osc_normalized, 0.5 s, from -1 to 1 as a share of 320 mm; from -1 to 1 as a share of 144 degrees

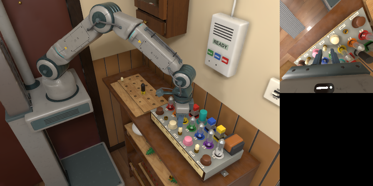R 454 -463 137, 0 0 -100, 54 84 0, 28. Base. Camera 39 -954 776, 34 72 -61, 88 -46 -5

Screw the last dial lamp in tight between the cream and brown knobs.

[-0.014, 0.399, 0.030, -0.002, -0.001, 0.324, 0.50, 0.000, 0.000, 0.000]
